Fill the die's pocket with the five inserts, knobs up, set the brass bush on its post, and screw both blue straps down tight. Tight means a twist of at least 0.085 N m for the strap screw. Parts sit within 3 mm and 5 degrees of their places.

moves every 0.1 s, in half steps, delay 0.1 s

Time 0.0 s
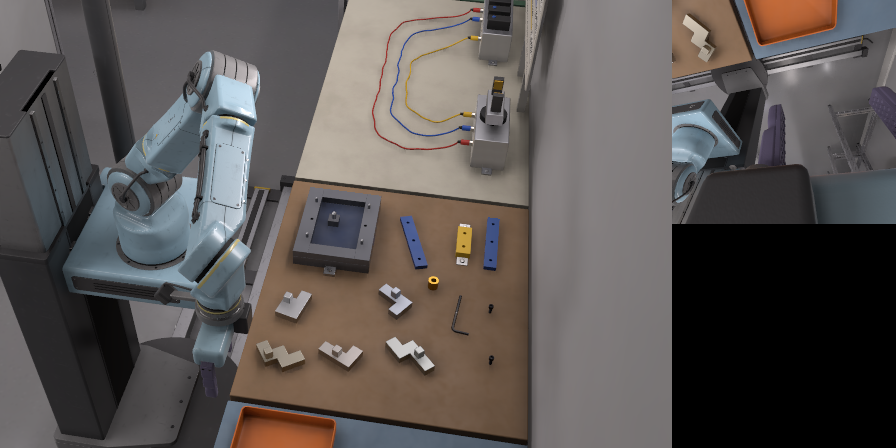C546 R466770435500600500484500401072e462705515

hold
B500495500
B500484500
B500469500
B500455501
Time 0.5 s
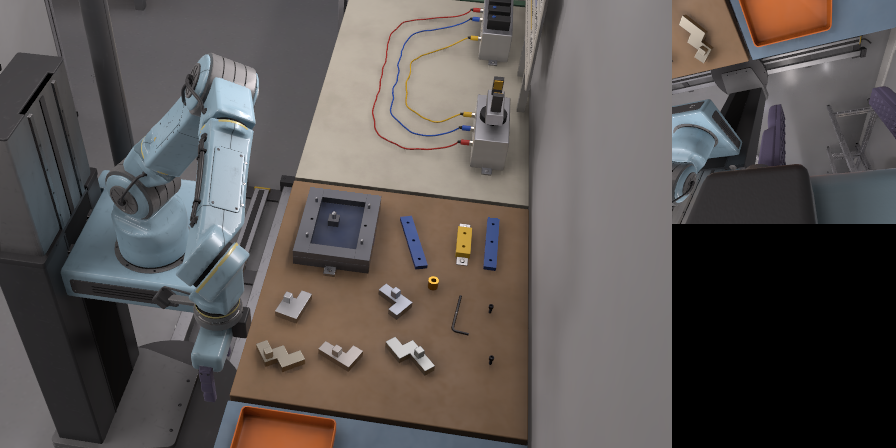C546 R465770431500600500484500401072e462705513

B500447501
B500445501
B500449500
B499457500
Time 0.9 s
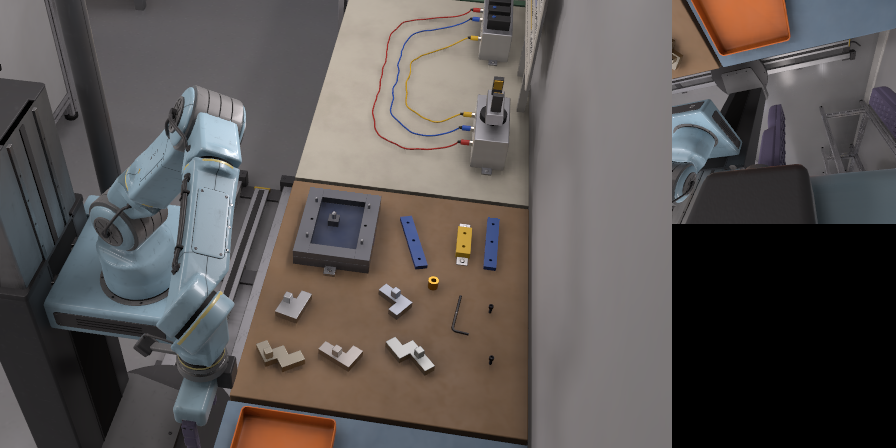C546 R462770408500600500484500401072e459705492

B499470500
B500486500
hold
hold
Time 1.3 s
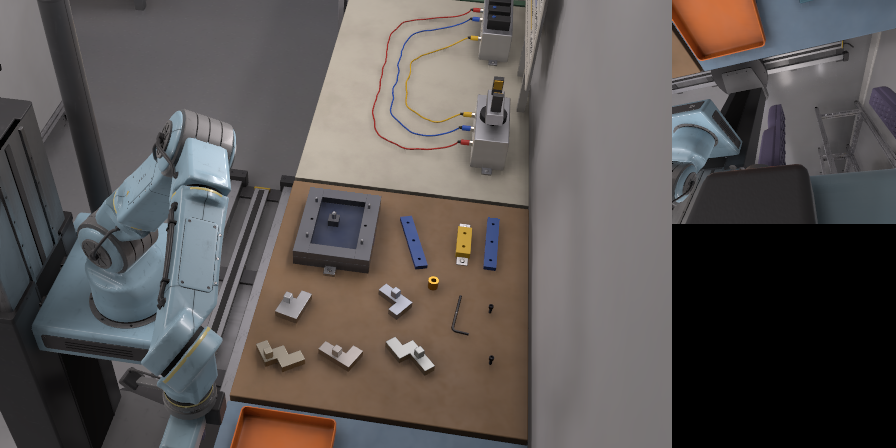C546 R460770397500600500484500401072e456705478

hold
hold
hold
R505502509500502500460
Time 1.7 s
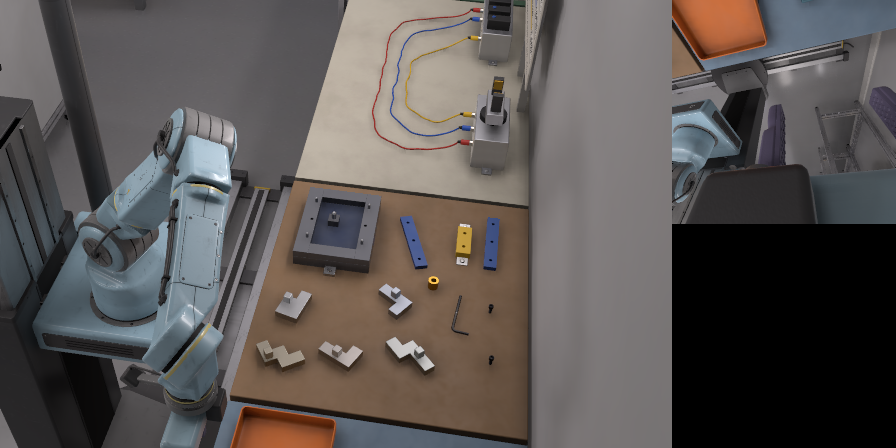C546 R460770398500600500484500401072e456705479

R513504521500504500460
R529514547500506500460
R543526572500510500463
R557540591500514500500e523490574
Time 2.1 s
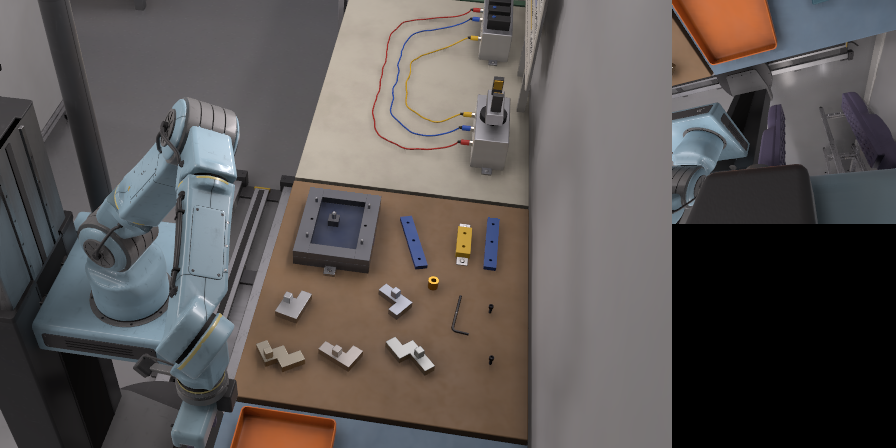C546 R464772405500600500480500402042e457703483

R562554600500518500500e530496578
R564566604500518500500e531502577
R562570605500516500500e534508574
R564572604501516501500e537516571
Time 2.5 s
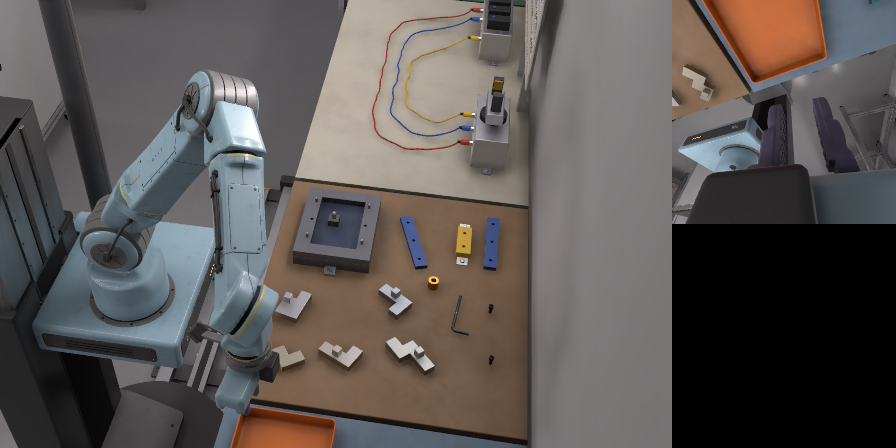C546 R480787430500600500466500406025e465703504

R562572603501516501500e539522570
R562570603500516500500e538528573
R564570604500516500500e540532574
R565572606500516500500e541540576
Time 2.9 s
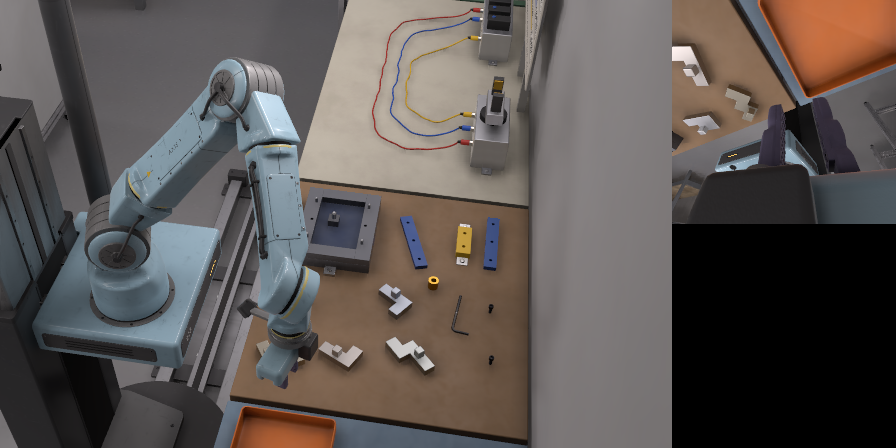C546 R492800449500600500456499410025e471707515

R565574606501518499500e540546577
R562570603501518499500e535550578
R558564598500516500500e530550575
R548550578500512500500e522542561
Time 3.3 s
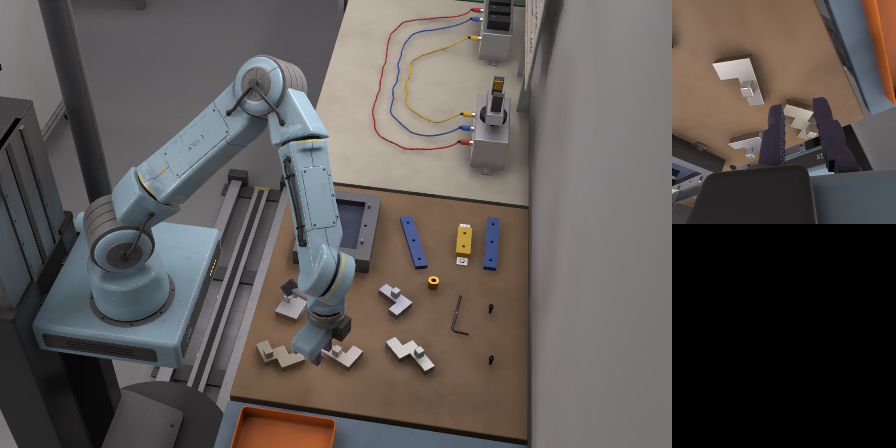C546 R507817474500600500444500417025e481719536

R534538556500508500500
R520522531
R508510512
R500504500501502499500
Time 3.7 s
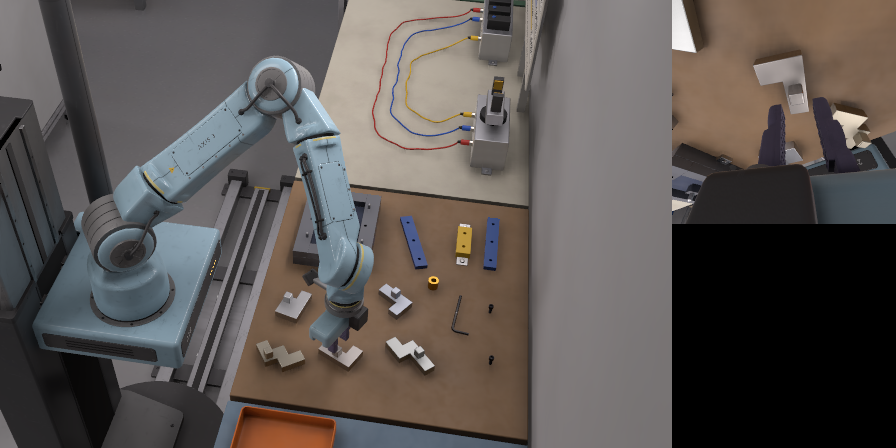C546 R512823482500600500441499419025e483724543

hold
R500500500500500500500
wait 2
R497506500
R494516500
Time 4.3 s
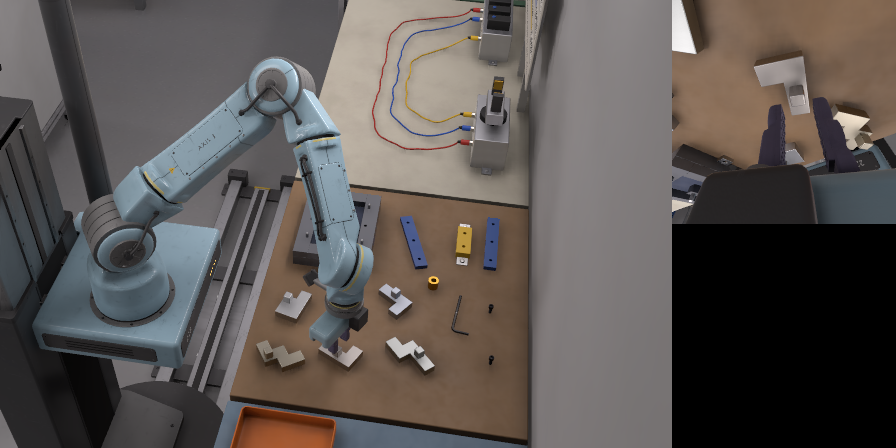C546 R512823482500600500440500420025e484724542

R496526501
R499532499500500500496
R497524497
R496514496500500500477
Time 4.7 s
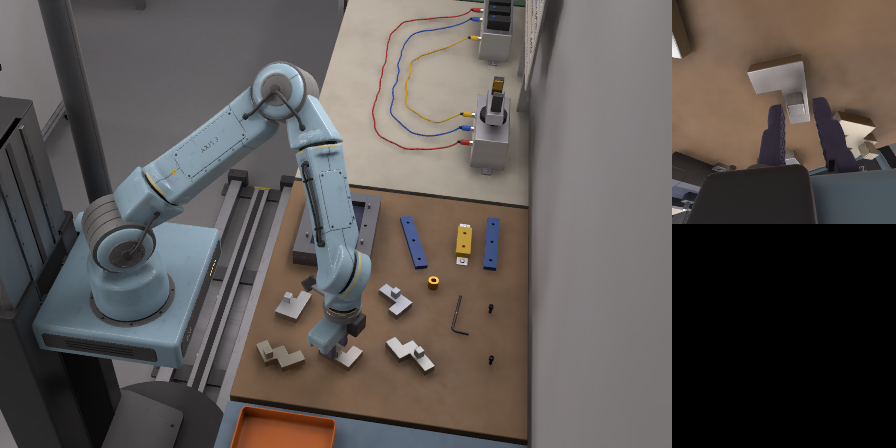C546 R511828482500600500440500420023e486727542

hold
hold
hold
hold
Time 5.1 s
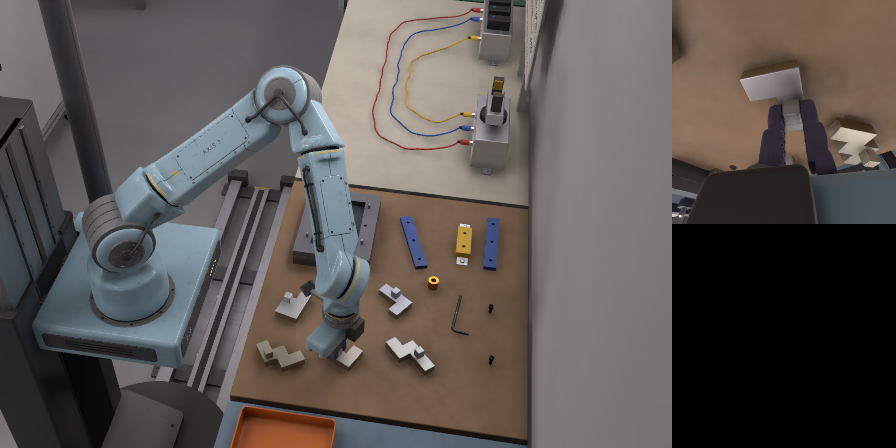C546 R511830482500600500440500420015e487727541

R501494507500496500500
R502484520500486500500
R504460547499468499500e460464533
R506434575500450500500e435446545
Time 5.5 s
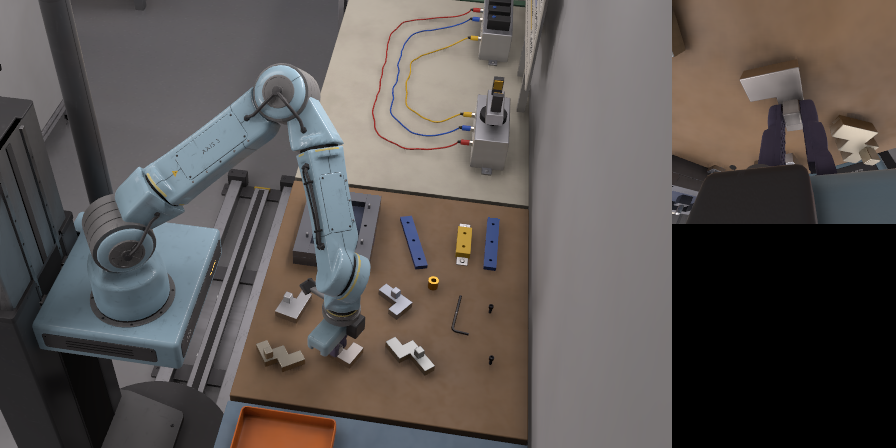C546 R511829484500600500444500417015e485726542

R507424598500438500500e418436546
R511428605500430500500e411438539
R511450608500428500500e426454531
R511472608500428500500e442468525
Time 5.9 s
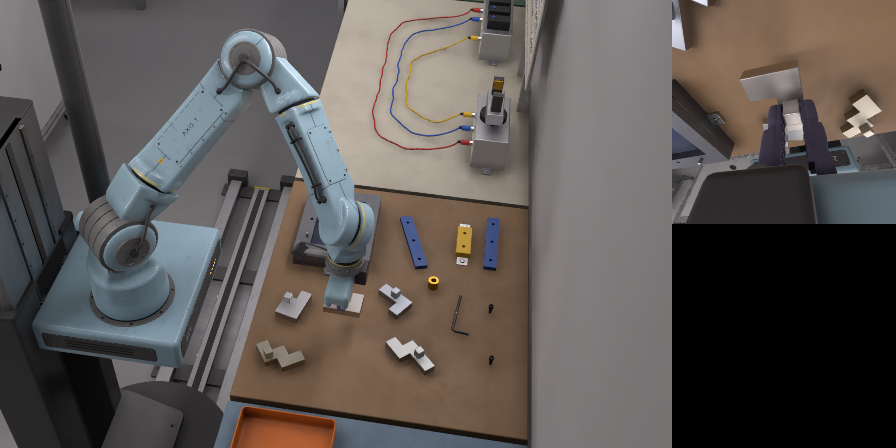C546 R513814503500600500485500401015e469713551

R509488610500428500500e453480523
R510496607501428499500e465488521
R511498608501428499500
R509498610500428500500
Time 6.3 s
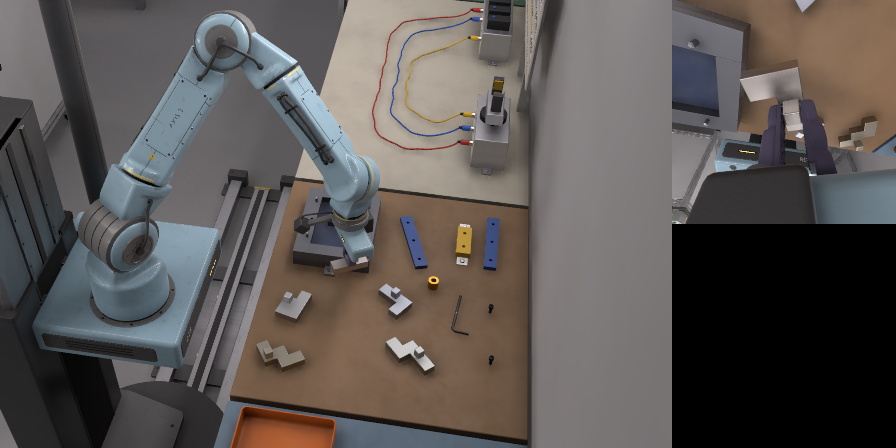C546 R515811527500600500539500408015e458709557

R509498610500428500500
R510500607500430500500e487506522
R511506605500430500500e493512525
R508512605501432499500e500516524
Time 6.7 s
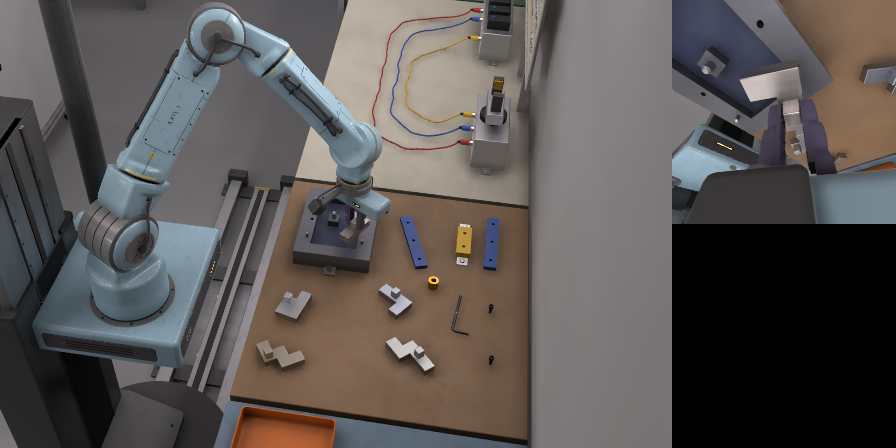C546 R518811553500600499585500447015e454709563

R507516583501446499500
R504518558500462500500
R504514531500478500500
R502508511
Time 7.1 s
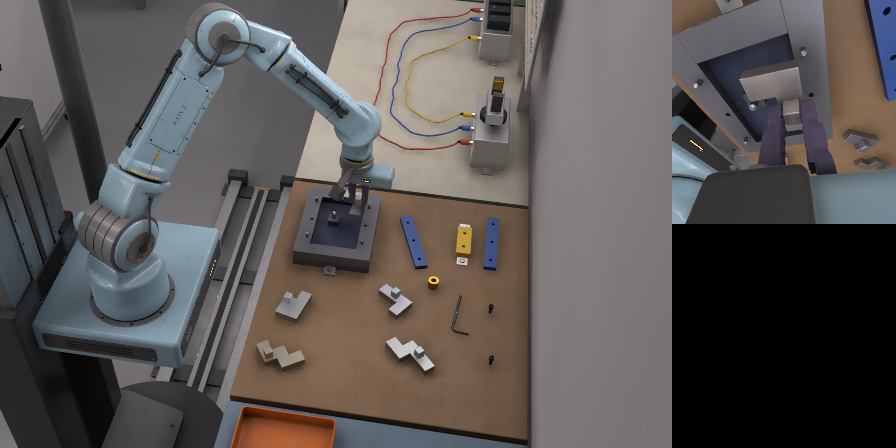C546 R519814569500600499598500479015e455712566

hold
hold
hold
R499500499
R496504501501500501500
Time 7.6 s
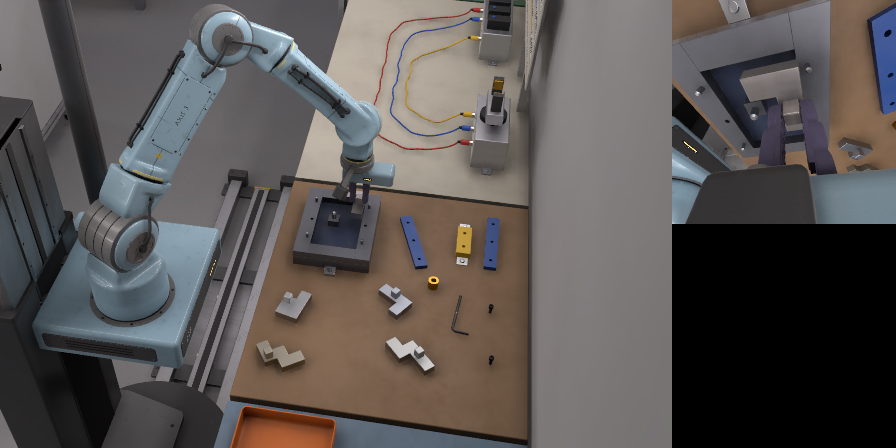C546 R519816570500600499599500483015e456713566

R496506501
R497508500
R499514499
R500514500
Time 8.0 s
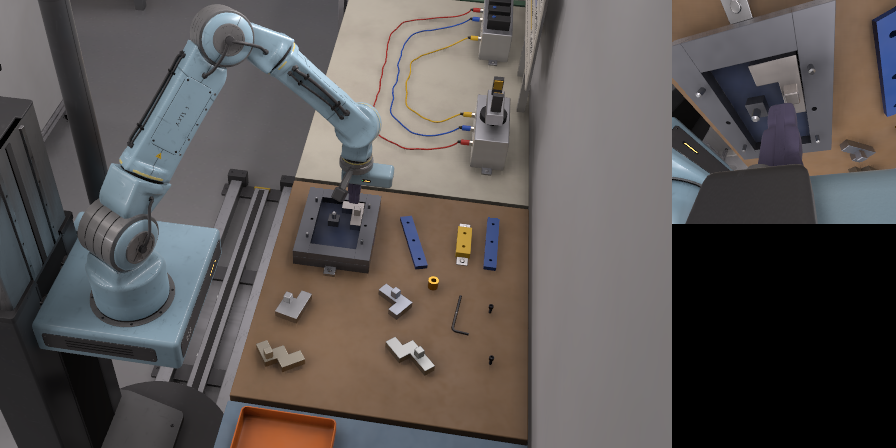C546 R519817570500600500599500483000e457713567

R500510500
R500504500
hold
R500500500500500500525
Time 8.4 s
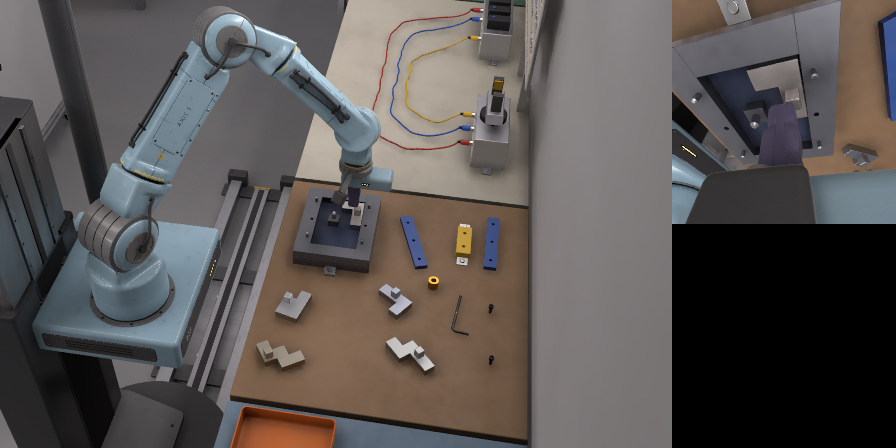C546 R519819570499600500599501483000e457714567

hold
hold
hold
hold
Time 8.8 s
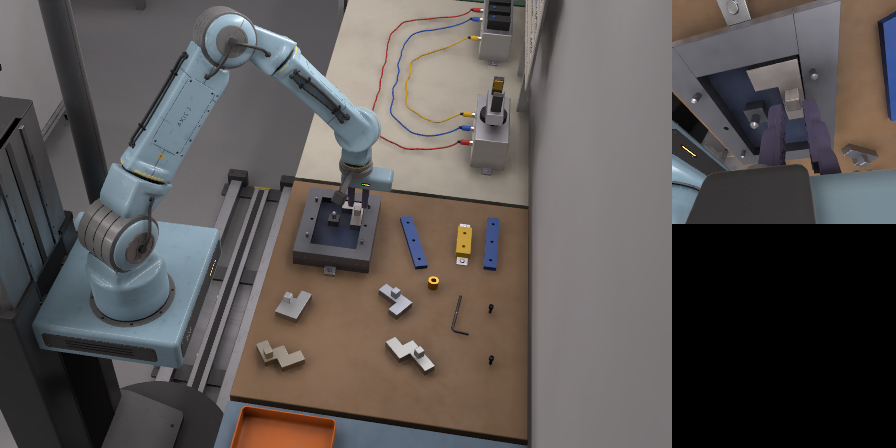C546 R519819570499600500599501483024e457714567

R497504500500498500500
R493508498500496500500
R495514497
R499522499500500500496
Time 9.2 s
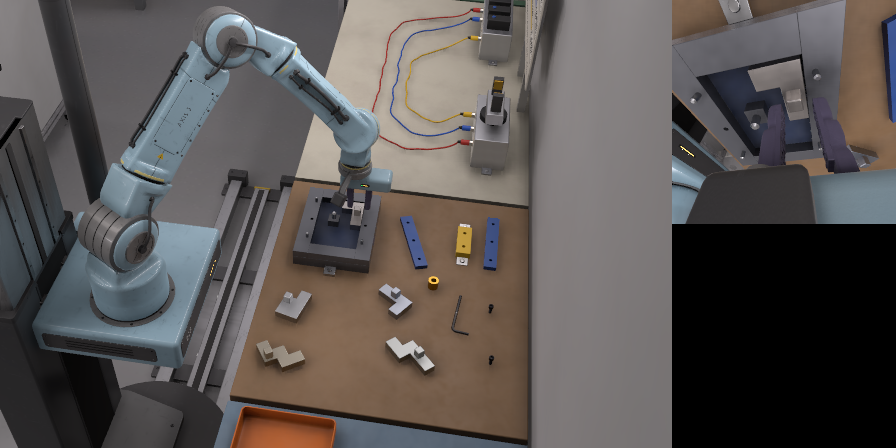C546 R518820570499600500599501485025e458714567

R503522500
R506514500
R507506499
hold
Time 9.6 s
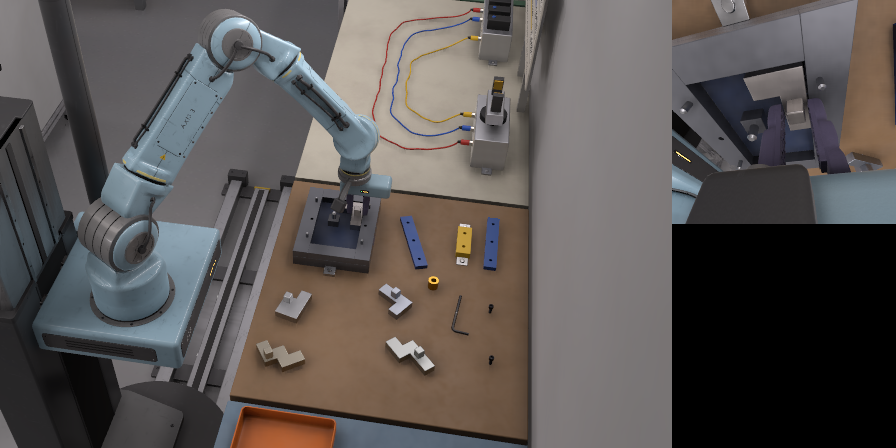C546 R518824570499600500599501484021e459716567

R500500500
R500500500501500499479
R500500500
hold
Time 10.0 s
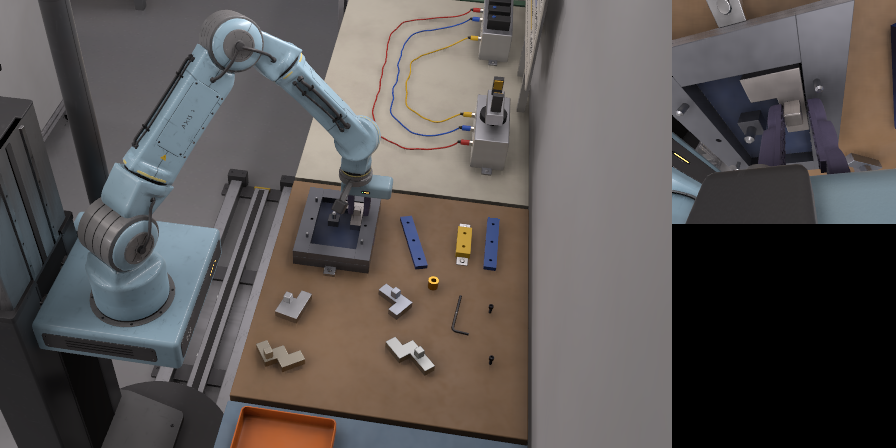C546 R519824570500600500599500484018e460716567

hold
hold
R500498503
R501498504499502501500
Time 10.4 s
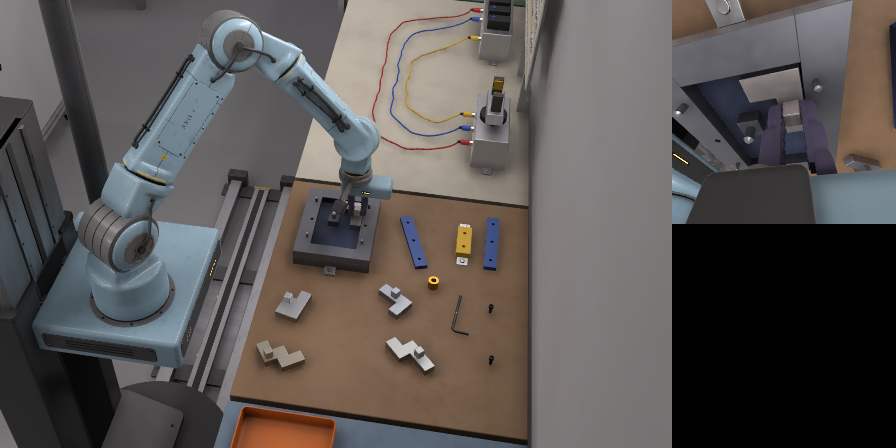C546 R519824570500600500599500484015e460716567

R503498503
R503500503
hold
hold
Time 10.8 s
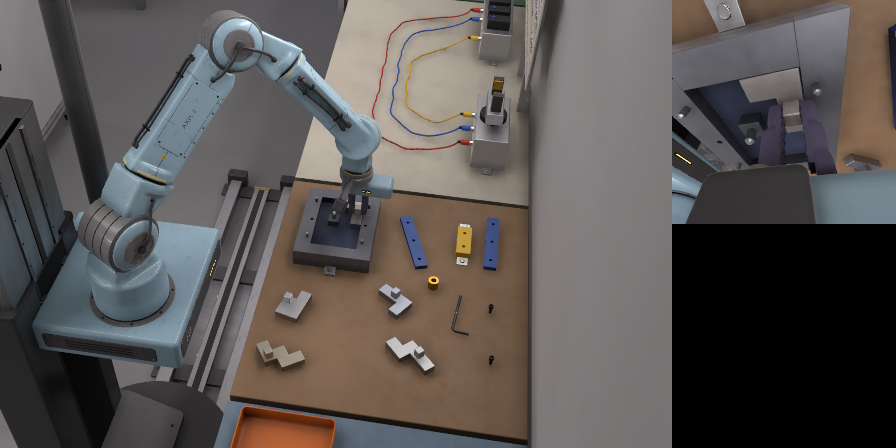C546 R519824570499600500599501483015e460717568

R500500500500500500514
R500500500500500500507
hold
hold
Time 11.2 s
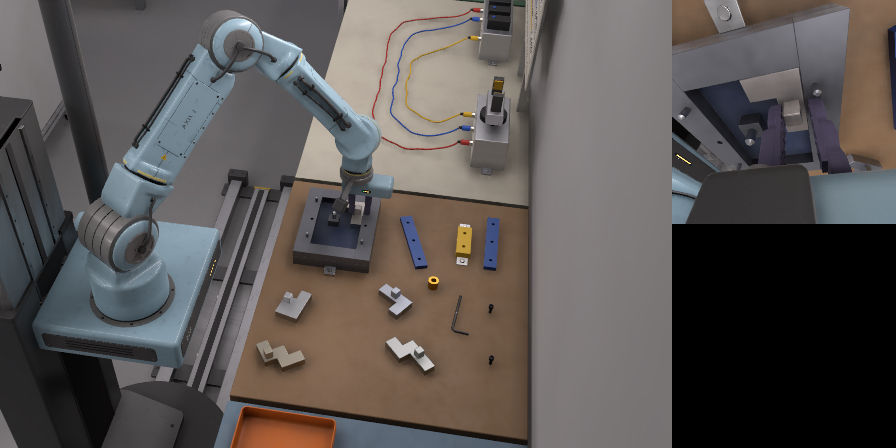C546 R519824571499600500599501483022e460717568

hold
R499496501
R497492500
R497488500
R497482500
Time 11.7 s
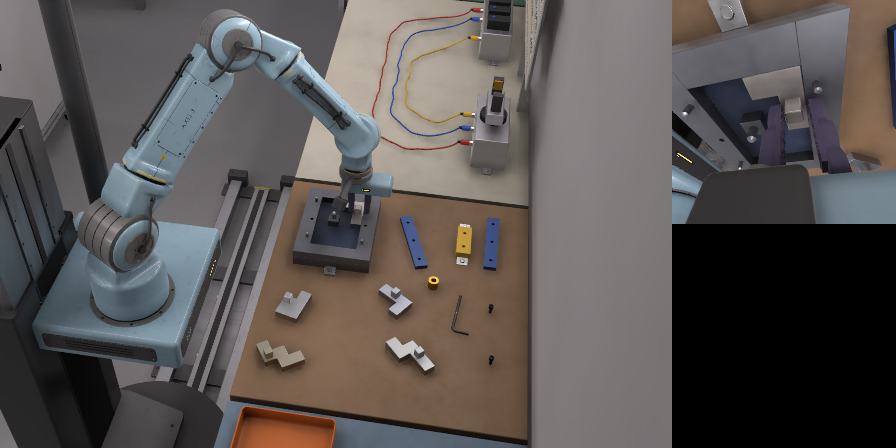C546 R519823570499600500599501483022e459716568

R497476497500502500500
R493470490500502500503
R480476469500504500500
R465488446500508500500e479470476
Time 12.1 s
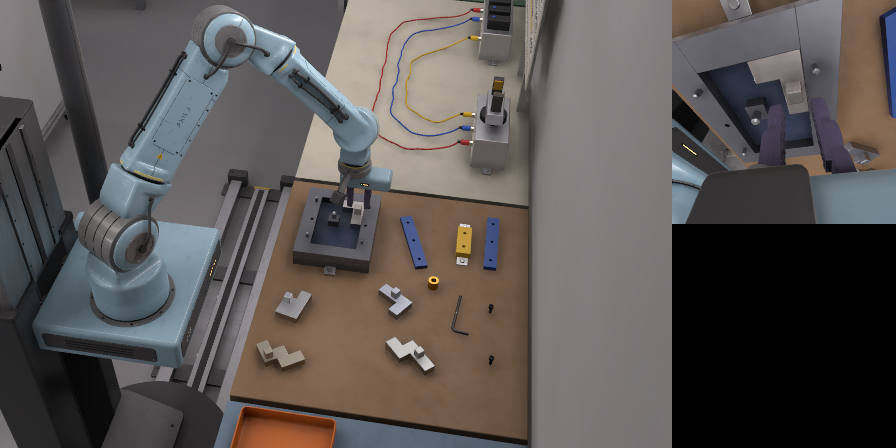C546 R516817568500600500598500482025e456711564

R452498422500510500500e479468468
R443500409500512500500e480464456
R439500402500514500500
R436500399500514500500
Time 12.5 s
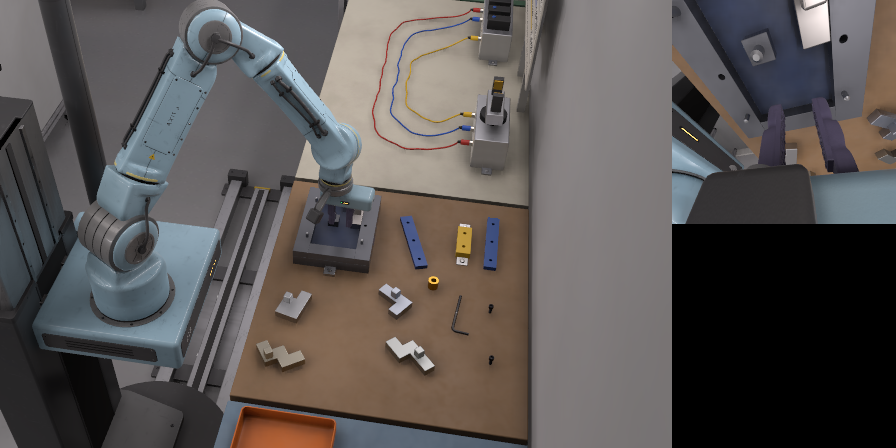C546 R506817552500600500597500474025e452706558

R437502403500512500500
R437504403500512500500
R439510405499512501500e497482449
R442520405499514501500e510490451
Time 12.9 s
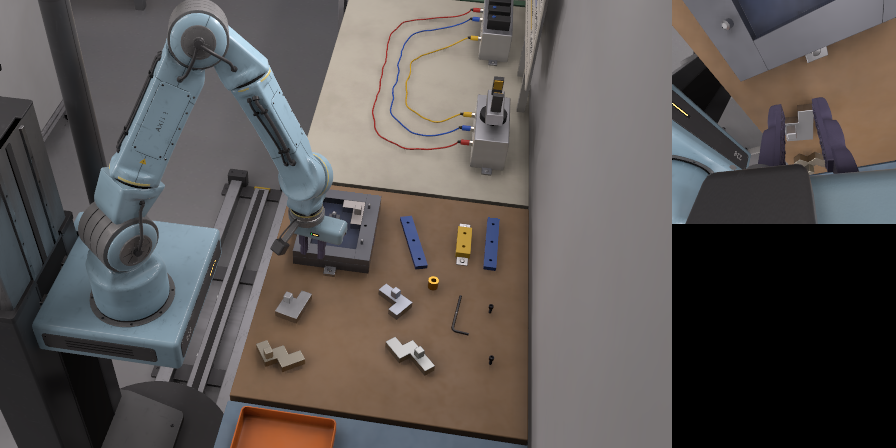C546 R493818530500600501594500465025e450699545

R451526421500512500500
R465530443500508500500
R479524468
R492514488
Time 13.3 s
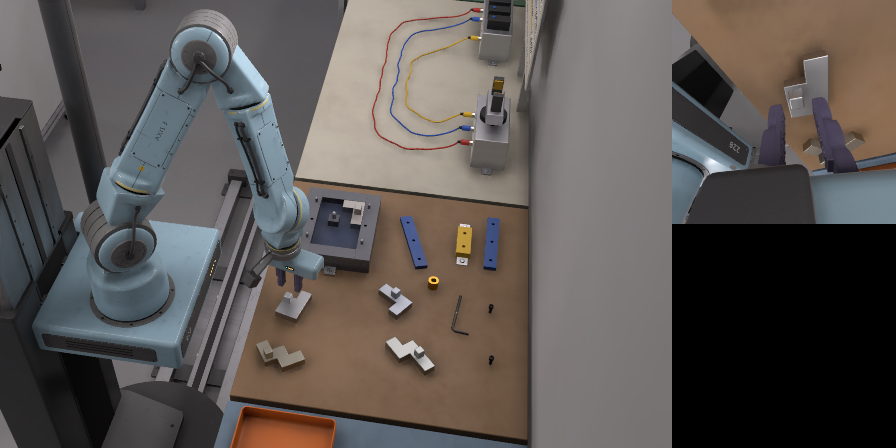C546 R483824515500600500591500458025e454698532

R499506499
hold
hold
R500500500
hold
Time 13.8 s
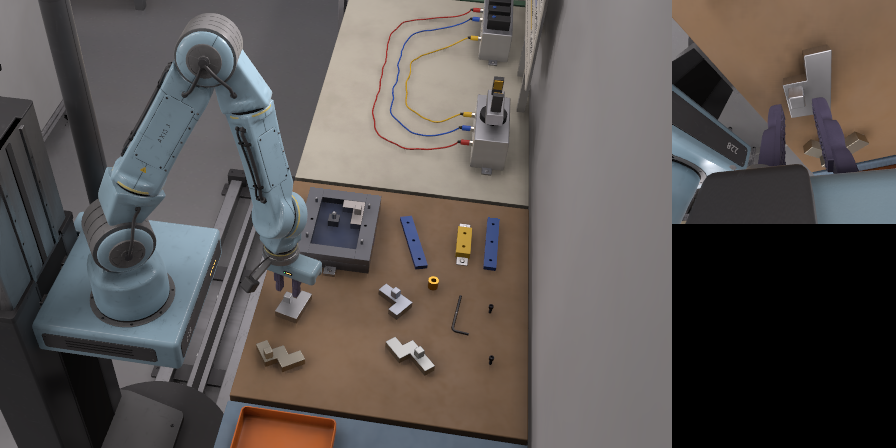C546 R483824514500600500591500458025e455698532

R500506500
R499512499
R500518497
R501524499500500500496
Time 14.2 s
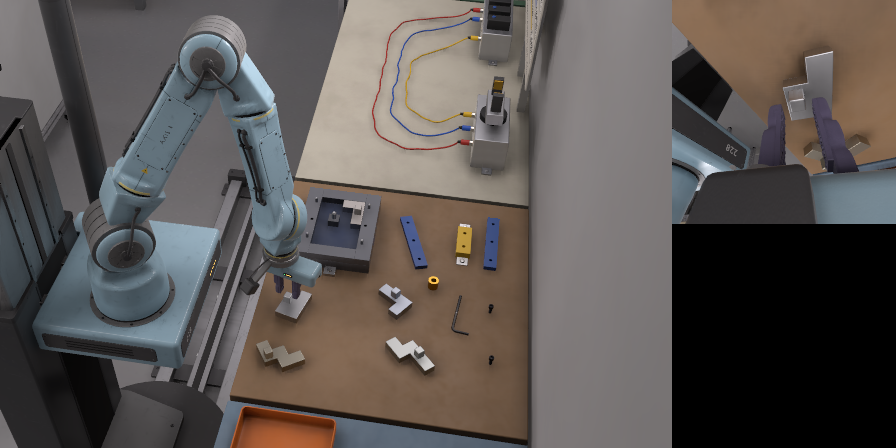C546 R482827514500600500591500458025e458699531

R503522497
R506514497500500500476
R504506499
hold
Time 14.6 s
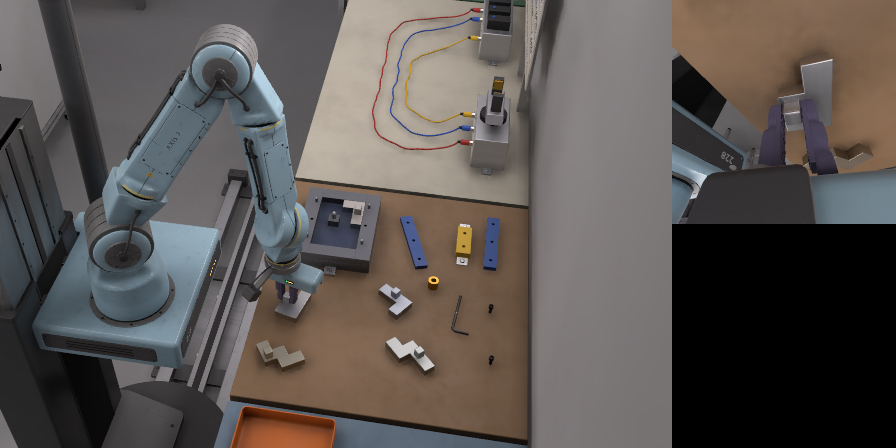C546 R483830514500600500591500458015e462701529

hold
hold
R503498506500504500500
R506492513500508500500
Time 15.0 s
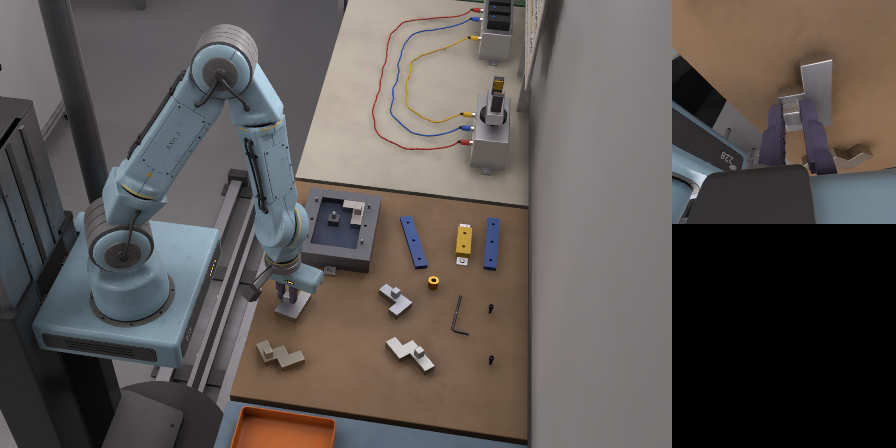C546 R483830514500600500590500457015e462701529

R513476529500516500500
R519458548499526499500e452484557
R523448562499534499500e443480553
R527444570500540500500e442484544
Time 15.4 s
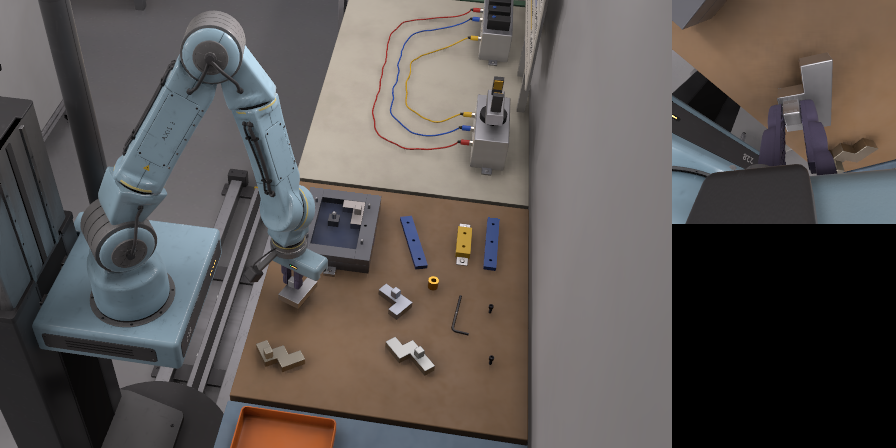C546 R487822523500600500581500441015e453699539

R530446572500542500500
R532450581500546500500
R537464593500552500500
R541478600500558500500
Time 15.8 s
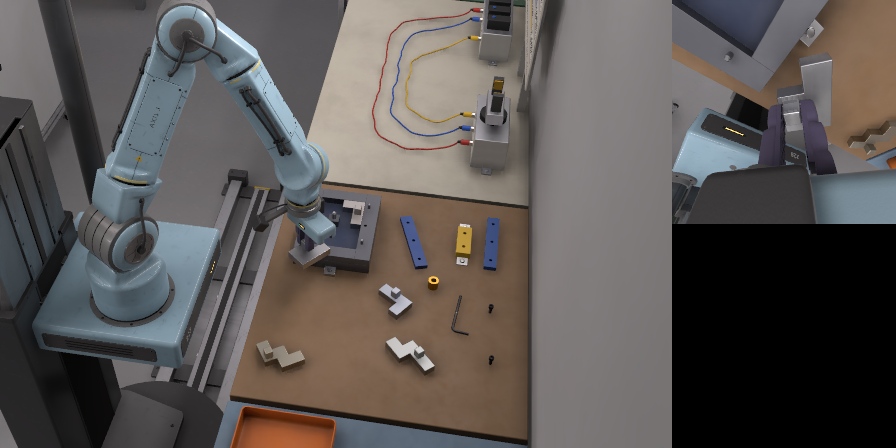C546 R495812541500600500556500417015e443698551

R542488604500560500500
R542496607500560500500e492548593
R542502607500560500500
R541506603500558500500
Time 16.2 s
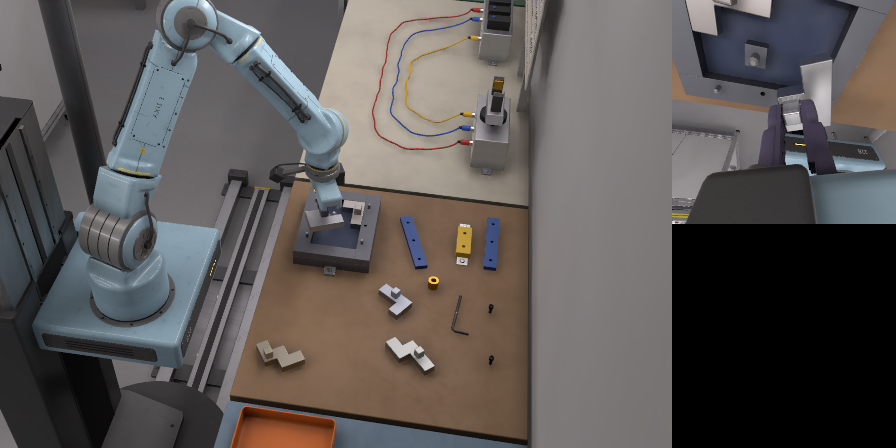C546 R503811561500600500519500402015e442704565

R536514586500550500500
R529524568500540500500
R518528541500524500500
R508526517500510500500
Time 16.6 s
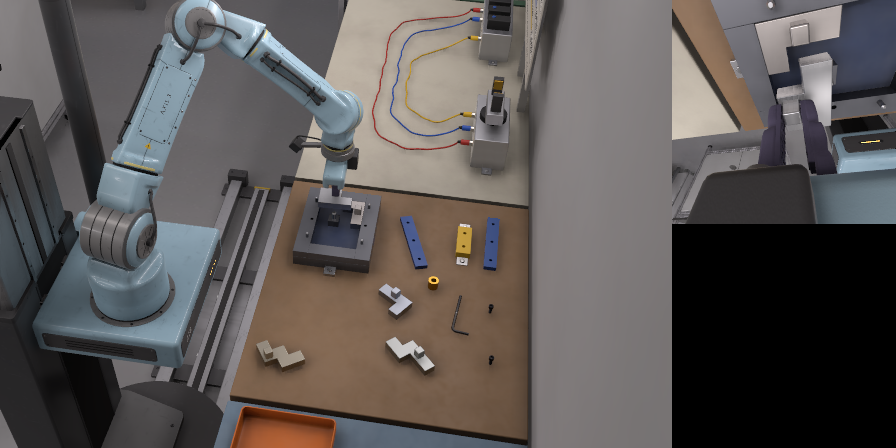C546 R510816580500600500484500401015e443718582

R503516503500504500500
R500506500
hold
hold
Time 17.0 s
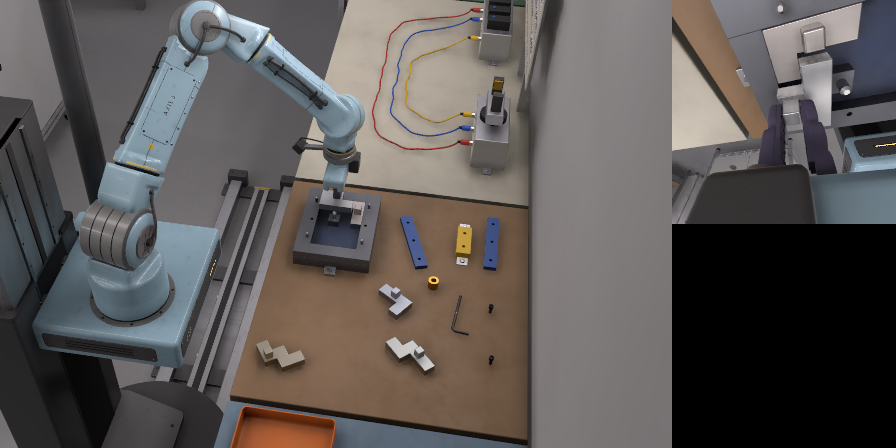C546 R510819580500600500482500402015e444720583

hold
R500502497
R499504496
R500506497499498501500
R500508500
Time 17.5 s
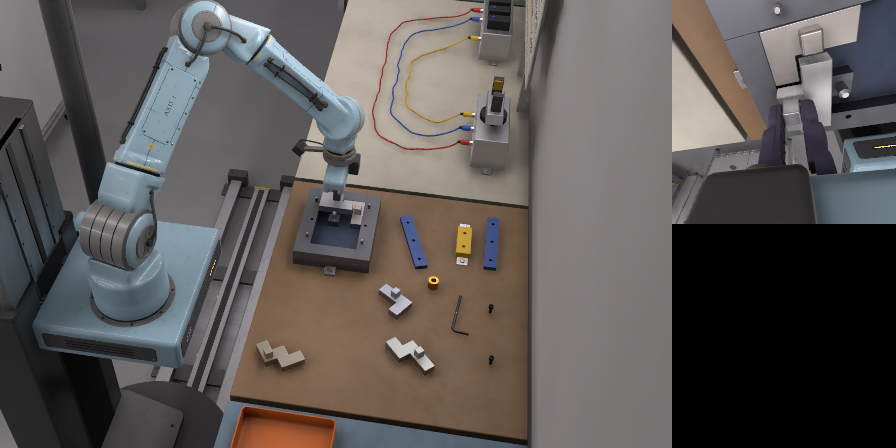C546 R510820579500600500483500402015e444720583

R500508500
R499508499e500508508
R500508500
R500508500
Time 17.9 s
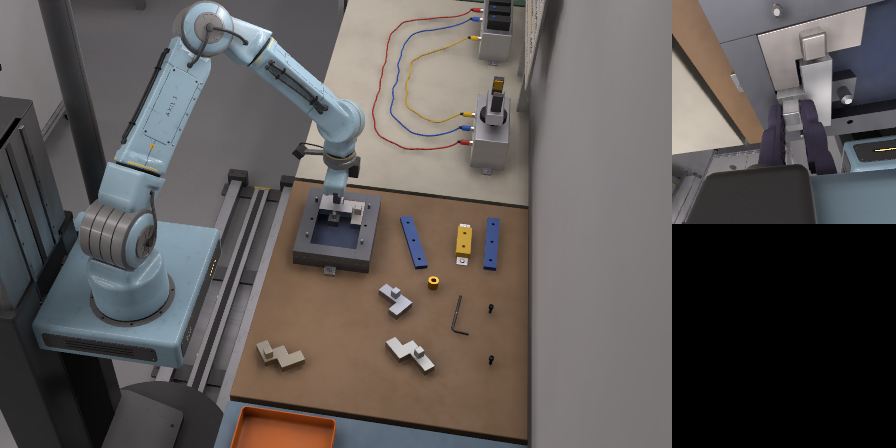C546 R510822580499600499483499401015e445722585

R500508500
R500508500
hold
hold
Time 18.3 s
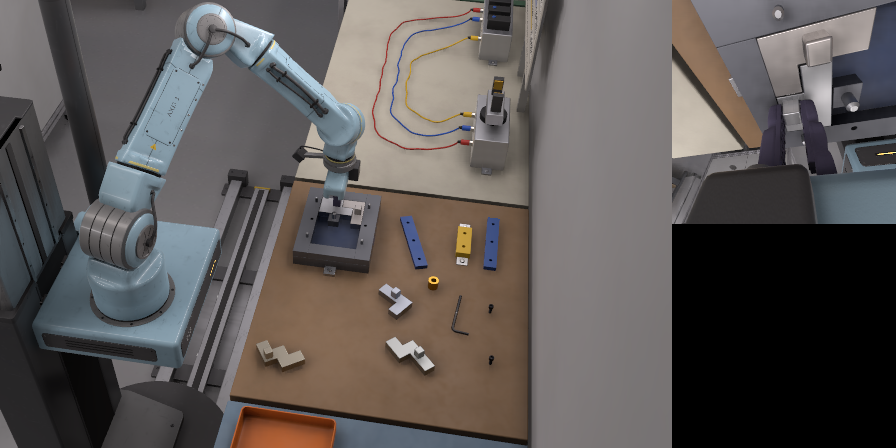C546 R510824580499600499483499401015e446723585

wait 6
R500500500500500500515
R500500500500500500507
hold
hold
